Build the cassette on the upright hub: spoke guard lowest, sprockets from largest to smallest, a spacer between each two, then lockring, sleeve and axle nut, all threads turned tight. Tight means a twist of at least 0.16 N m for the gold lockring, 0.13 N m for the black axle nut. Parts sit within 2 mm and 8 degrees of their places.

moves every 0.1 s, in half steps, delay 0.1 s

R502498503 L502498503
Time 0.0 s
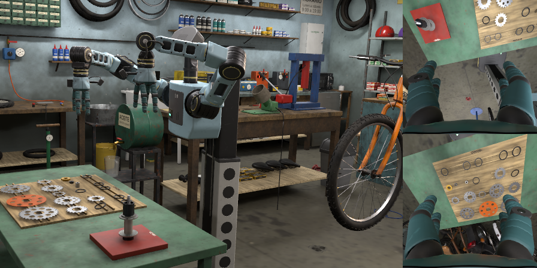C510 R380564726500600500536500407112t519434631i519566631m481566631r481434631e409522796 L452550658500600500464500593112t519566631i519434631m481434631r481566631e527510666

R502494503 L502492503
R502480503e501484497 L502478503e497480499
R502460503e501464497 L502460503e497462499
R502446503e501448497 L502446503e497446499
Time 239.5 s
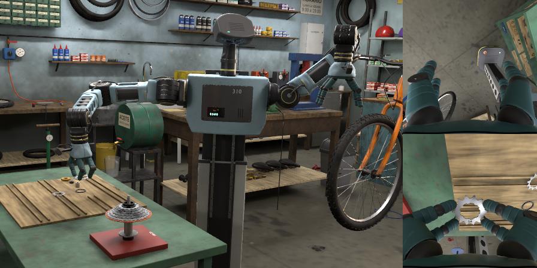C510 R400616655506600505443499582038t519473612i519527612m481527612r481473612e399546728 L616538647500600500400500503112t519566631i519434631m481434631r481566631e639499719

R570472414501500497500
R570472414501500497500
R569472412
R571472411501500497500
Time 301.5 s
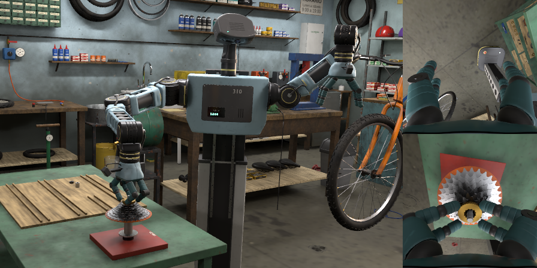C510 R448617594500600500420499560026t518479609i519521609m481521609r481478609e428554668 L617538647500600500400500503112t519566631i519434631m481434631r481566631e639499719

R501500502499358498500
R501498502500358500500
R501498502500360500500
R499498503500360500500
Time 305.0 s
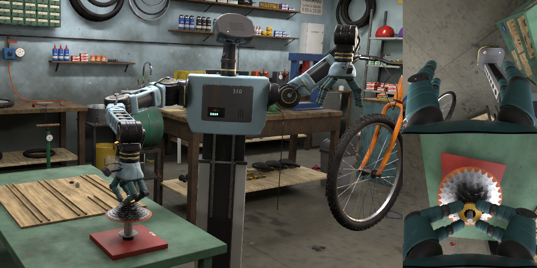C510 R448617594500600500448500585015t519484609i519516609m481517609r481483610e428554668 L616538647500600500400500503112t519566631i519434631m481434631r481566631e639499719

R501500502500642500500
R501500502500642500500
R501500502500642500500
R501500502500642500500
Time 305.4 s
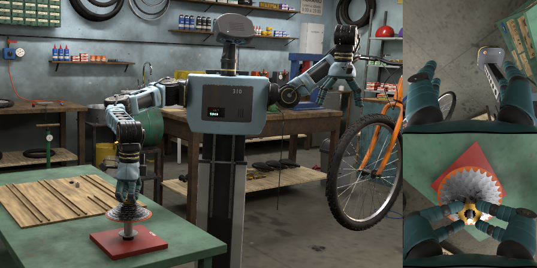C510 R448617594500600500527500596015t519484609i519516609m481517609r481483610e428555668 L616538647500600500400500503112t519566631i519434631m481434631r481566631e639499719

R501500502500642500500
R501500502500642500500
R501500502500642500500
R501500502500642500500
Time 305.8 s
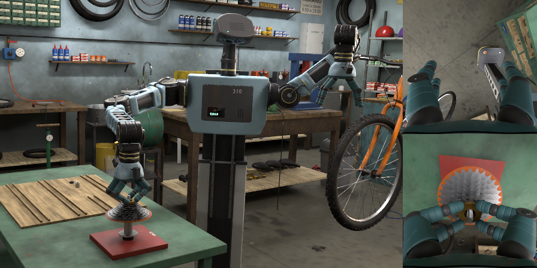C510 R448617594500600500589500546015t519484609i519516609m481517609r481483610e427556668 L616538647500600500400500503112t519566631i519434631m481434631r481566631e639499719

R501500502500642500500
R501500502500642500500e504500495
R501500502500642500500
R501500502500634500500
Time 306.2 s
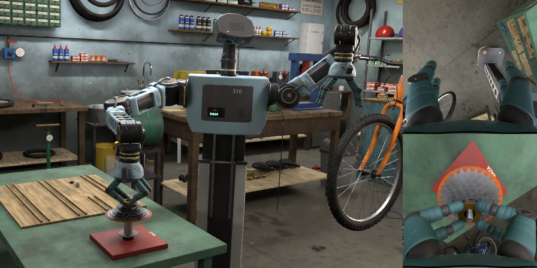C510 R448617594500600500590500457015t519484609i519516609m481516609r481483610e428556668 L616538647500600500400500503112t519566631i519434631m481434631r481566631e639499719

R501500502500596500500
R501500502500552500500
hold
hold
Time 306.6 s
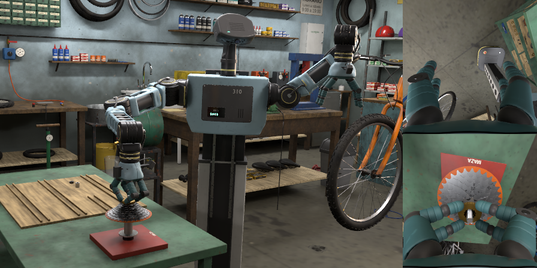C510 R448617594500600500564500424015t519484609i519516609m481516609r481483610e428557668 L616538647500600500400500503112t519566631i519434631m481434631r481566631e639499719

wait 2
Rt500502499i500497498m500496498r500504498
Rt500499500i500499500m500499500r500500501
Rt500498500i500502500m500502500r500498500
Rt500495500i500505500m500505500r500495500
hold
Rm500503500
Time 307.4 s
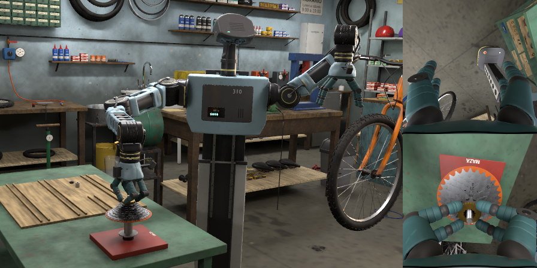C510 R449617594500600500564500424021t518481609i519518609m481519609r481481610e428557668 L617538647500600500400500503112t519566631i519434631m481434631r481566631e639499719

Rr500498500
hold
R499498503500478500500i500501500
R498500501500436500500
